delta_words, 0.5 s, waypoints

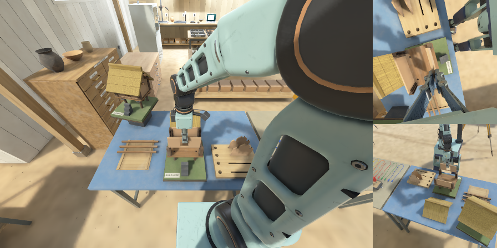R -7 473 350, 1 100 0, 0 0 -100, 4. Base. Head 0 47. Camera 721, 0 73 69, 100 0 0

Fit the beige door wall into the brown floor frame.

R right 3 down 14 near 1 tipaway 0 close 4 B500500500
